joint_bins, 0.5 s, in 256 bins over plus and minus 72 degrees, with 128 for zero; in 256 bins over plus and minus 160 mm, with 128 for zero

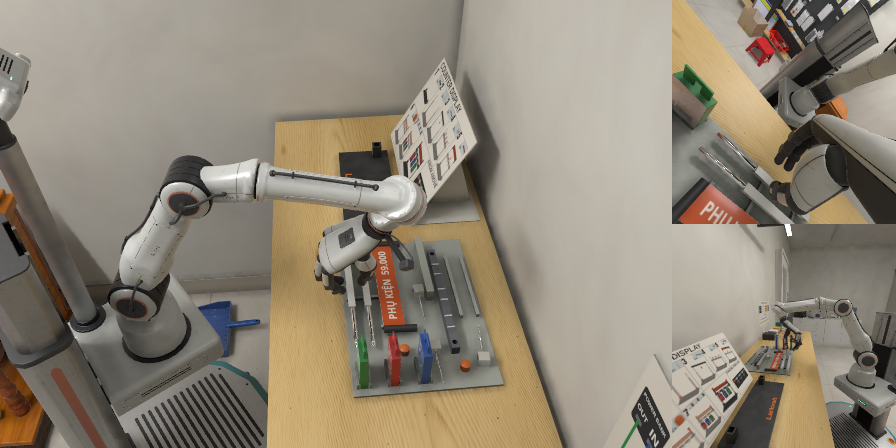R joints 41 24 75 -53 148 105, 449 -298 100, 24 15 -96, -86 50 -14, 28, tips 22 42 177, 34 91 178, 9 91 178, -14 57 94, -30 56 84. Torso joints 350. Base. Camera -112 -1056 1168, 42 60 -68, 80 -60 -3

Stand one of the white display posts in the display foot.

128 130 128 130 127 133 52 128 128 128 128 128 128 128 128 128 128 128 128 128 128 128 128 128 128 128
